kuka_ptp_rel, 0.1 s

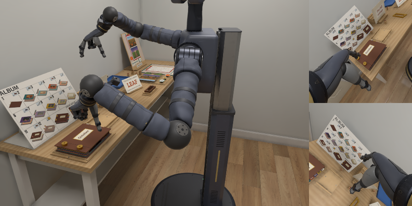R joints 99 16 -73 94 -116 100 -108, 556 2 1167, 0 0 -100, 100 0 0, 96, tips 15 -12 123, 23 106 124, 6 106 125, -10 40 66, -21 39 60. L joints 3 57 23 109 88 -90 -24, 431 400 996, -4 -13 -99, -78 62 -4, 96, tips 15 12 123, 23 -106 124, 6 -106 125, -10 -40 66, -21 -39 59. Torso joints 701. Base. Camera 73 1186 1436, 13 -91 -40, -99 -14 -1

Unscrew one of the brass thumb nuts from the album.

L: PTP_REL {A1 3.48, A2 -0.38, A3 -4.67, A4 -2.27, A5 0.30, A6 0.48, A7 -3.25}
